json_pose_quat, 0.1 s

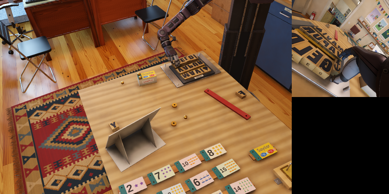R 292 -484 37, 27 15 -95, 83 47 31, 63, tips 13 3 104, 20 79 105, 6 79 105, -8 34 55, -18 33 50. Base. Camera 1590 -461 1005, -71 -13 -70, -11 99 -7
{"arm": {"position": [0.292, -0.484, 0.037], "rotation": [0.077, 0.498, 0.854, 0.134], "gripper": 0.063, "thumb": [0.013, 0.003, 0.104], "index": [0.020, 0.079, 0.105], "middle": [0.006, 0.079, 0.105], "ring": [-0.008, 0.034, 0.055], "little": [-0.018, 0.033, 0.050]}, "base": [0.000, 0.000, 0.000]}

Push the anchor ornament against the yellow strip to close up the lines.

{"arm": {"position": [0.268, -0.494, 0.037], "rotation": [0.078, 0.498, 0.853, 0.135], "gripper": 0.062, "ring": [-0.008, 0.035, 0.055], "little": [-0.018, 0.033, 0.049]}}
